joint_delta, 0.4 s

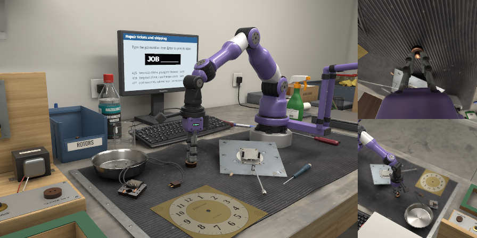R joints -1 41 84 0 55 23, 389 10 32, 0 0 -100, -37 -93 0, 13. Camera 901 606 315, -60 -77 -22, -79 61 1

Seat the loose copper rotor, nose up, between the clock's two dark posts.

R500492498500510500487
